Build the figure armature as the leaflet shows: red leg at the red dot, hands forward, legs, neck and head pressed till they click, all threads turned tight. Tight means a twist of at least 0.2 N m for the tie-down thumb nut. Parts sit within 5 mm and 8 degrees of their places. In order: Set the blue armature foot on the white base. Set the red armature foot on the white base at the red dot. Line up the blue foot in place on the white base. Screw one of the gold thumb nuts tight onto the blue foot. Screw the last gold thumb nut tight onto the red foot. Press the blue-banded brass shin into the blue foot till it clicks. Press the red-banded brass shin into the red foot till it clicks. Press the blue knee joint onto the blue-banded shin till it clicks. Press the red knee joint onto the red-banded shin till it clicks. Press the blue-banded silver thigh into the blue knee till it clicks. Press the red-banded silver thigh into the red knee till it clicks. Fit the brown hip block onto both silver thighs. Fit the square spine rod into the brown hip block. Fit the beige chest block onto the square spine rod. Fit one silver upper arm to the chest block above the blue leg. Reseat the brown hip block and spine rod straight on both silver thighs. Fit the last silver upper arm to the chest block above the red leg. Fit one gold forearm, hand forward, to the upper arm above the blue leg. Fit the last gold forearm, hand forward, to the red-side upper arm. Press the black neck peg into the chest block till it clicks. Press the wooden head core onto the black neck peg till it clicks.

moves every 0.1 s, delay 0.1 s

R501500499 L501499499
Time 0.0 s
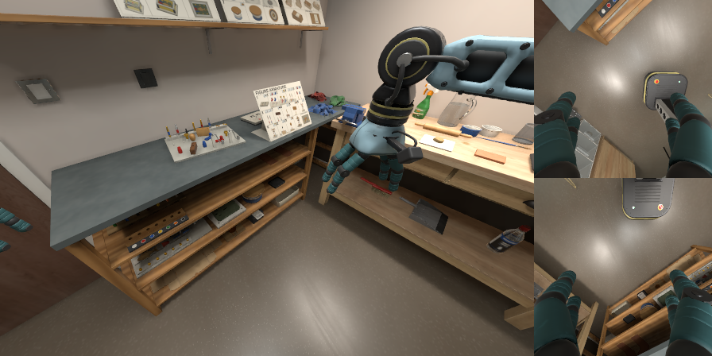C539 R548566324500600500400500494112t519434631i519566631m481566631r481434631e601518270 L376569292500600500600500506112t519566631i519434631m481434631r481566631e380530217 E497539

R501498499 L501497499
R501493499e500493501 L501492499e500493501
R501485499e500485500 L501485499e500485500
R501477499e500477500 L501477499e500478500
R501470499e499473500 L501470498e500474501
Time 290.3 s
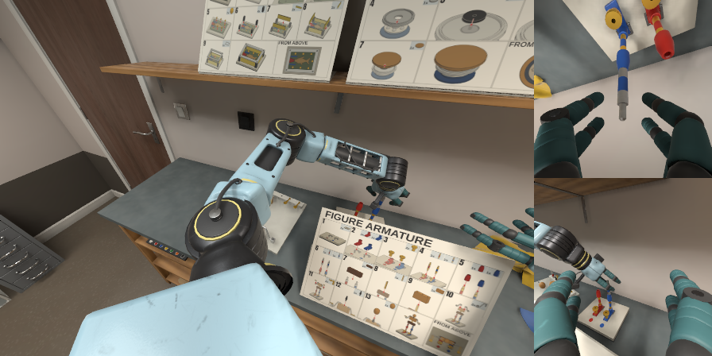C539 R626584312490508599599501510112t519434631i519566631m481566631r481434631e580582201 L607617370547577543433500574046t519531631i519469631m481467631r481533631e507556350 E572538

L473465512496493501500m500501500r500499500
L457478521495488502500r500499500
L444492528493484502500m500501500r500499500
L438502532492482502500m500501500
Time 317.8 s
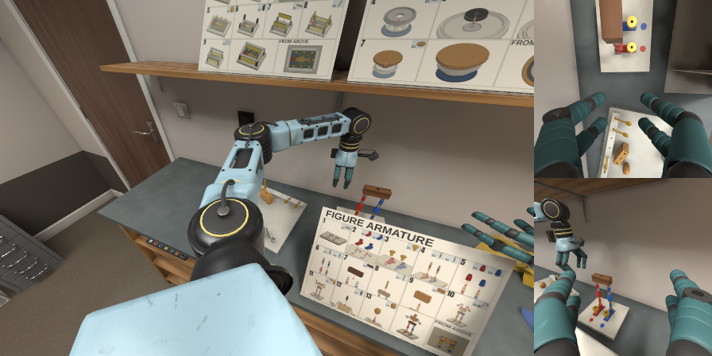C539 R626583312490508599599501510112t519434631i519566631m481566631r481434631e580582200 L563609379507600501464503407041t518529631i519471631m481471631r481529631e487560354 E572538

L429520529505503512500
L431520532506503514500
L434519536507503515500
L436519539508504517500
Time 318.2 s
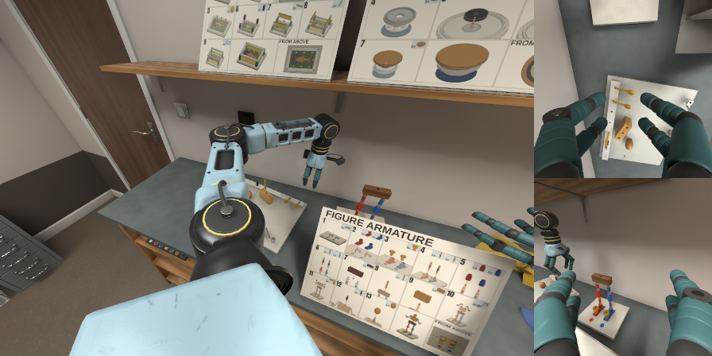C539 R627583312490508599599501510112t519434631i519566631m481566631r481434631e580582201 L539616389495600507460504408041t518529631i519471631m481471631r481529631e472561353 E572538

L438520542509504520500
L441520545510505522500
L443520546511505523500
L446520547511505523500
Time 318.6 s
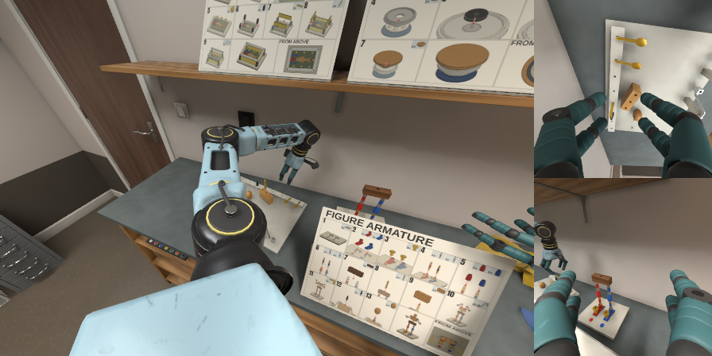C539 R627583312490508599599501510112t519434631i519566631m481566631r481434631e580582201 L518623404475595517455504411041t518529631i519471631m481471631r481529631e468561352 E572538

L449522544510505522500
L454524540509504520500
L462525532508504517500
L474523521506503512500
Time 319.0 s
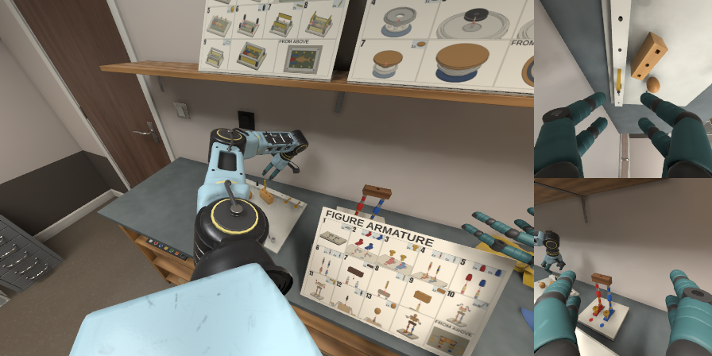C539 R627584312490508599599501510112t519434631i519566631m481566631r481434631e580582200 L500631420453584528450501413041t518529631i519471631m481471631r481529631e472563353 E572538

L485517511
L493510504
hold
hold
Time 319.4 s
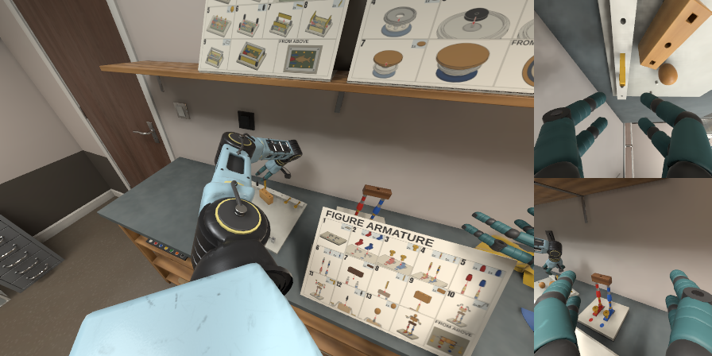C539 R627584312490508599599501510112t519434631i519566631m481566631r481434631e580582200 L493637426445577533448499414041t518529631i519471631m481471631r481529631e476566353 E572538

hold
L499505499t500496500i500505500m500505500r500495500
L500511499500501501500
L500516499t500496500i500505500
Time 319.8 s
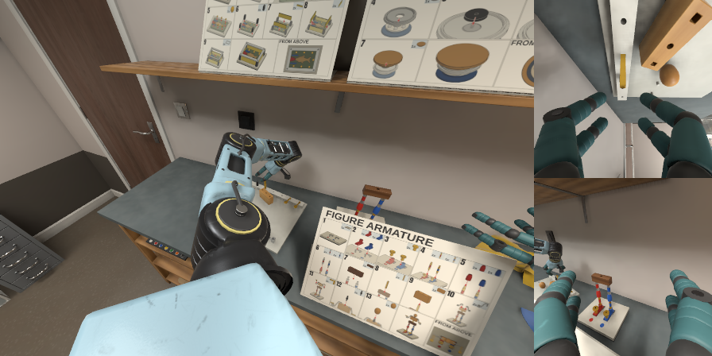C539 R627584312490508599599501510112t519434631i519566631m481566631r481434631e580582200 L493639426445577533448500415038t518527631i519473631m481473631r481527631e476566354 E572538

L500517498t500496500i500505500m500505500r500495500
L499514498t500496500i500505500m500505500r500495500
L499510498t500496500i500505500m500505500
L499505498501500499500t500496500i500505500m500505500r500496500
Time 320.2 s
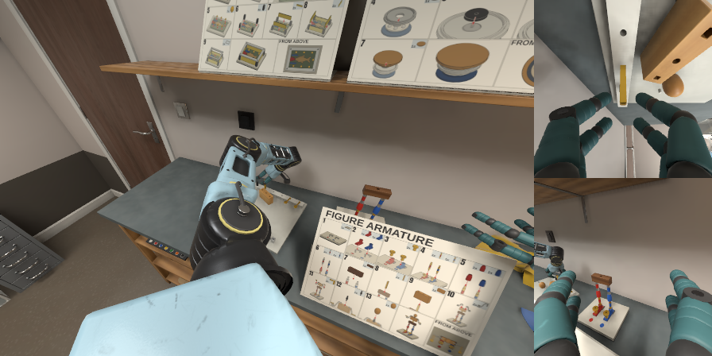C539 R627584312490508599599501510112t519434631i519566631m481566631r481434631e580582200 L493644426445576533447499415027t518522631i519479631m481479631r481521631e479568354 E572538

Lt500496500i500505500m500505500r500496500
Lt500496500i500505500m500505500r500496500
L499499499t500496500i500505500m500505500r500496500
Lt500496500i500505500m500505500r500496500
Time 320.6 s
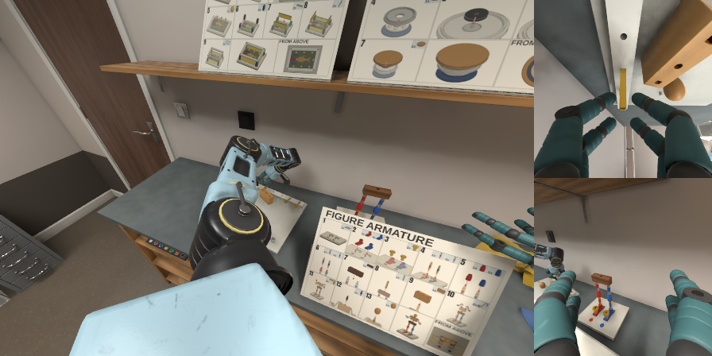C539 R627584312490508599599501510112t519434631i519566631m481566631r481434631e580582200 L493646426445576534447500415017t518518631i519484631m481484631r481517631e479569354 E572538

Lt500496500i500505500m500505500r500496500
Lt500496500i500505500m500505500r500496500
Lt500496500i500505500m500505500r500496500
Lt500496500i500505500m500505500r500496500
